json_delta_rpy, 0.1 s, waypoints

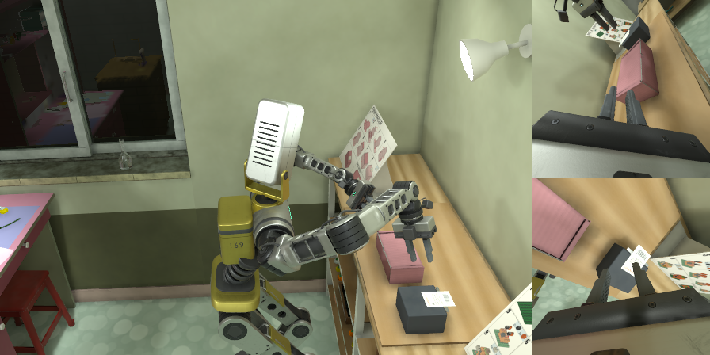R 474 -245 173, 23 -29 -93, 73 -57 37, 39. L 428 80 118, 39 -90 -20, -44 2 -90, 17. Base. Camera -16 -1353 1121, 4 86 -50, 100 -7 -4

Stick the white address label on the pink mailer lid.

{"right": {"position": {"x": 15.3, "y": 4.0, "z": -5.0}, "rotation": {"roll": -3.3, "pitch": -6.3, "yaw": -10.8}, "grip": 0.30}, "left": {"position": {"x": 0.8, "y": 0.4, "z": -0.1}, "rotation": {"roll": 0.2, "pitch": 0.8, "yaw": -0.3}}, "base": {"forward": 0.2, "left": 0.0, "turn_left": 0.0}}
